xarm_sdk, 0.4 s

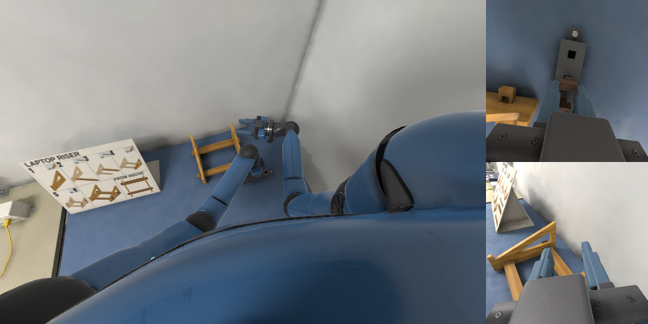R 579 -168 226, 53 82 -21, 84 -48 25, 42. L 408 -199 55, 0 -22 -97, -100 0 0, 23. Base. Camera 91 -20 851, 44 -14 -89, -31 -95 0
right.set_servo_cartesian([579.4, -168.3, 226.2, 130.3, -71.1, 108.2])
right.set_gripper_position(383)
left.set_servo_cartesian([407.8, -198.7, 55.5, 180.0, -12.9, -89.8])
left.set_gripper_position(206)
base.move(0.0, 0.0, 0.0)

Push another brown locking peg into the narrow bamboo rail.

right.set_servo_cartesian([579.3, -168.3, 226.2, 130.3, -71.1, 108.2])
left.set_servo_cartesian([411.7, -178.7, 105.4, 180.0, -12.9, -89.8])
left.set_gripper_position(0)
base.move(-0.1, 0.2, 0.0)
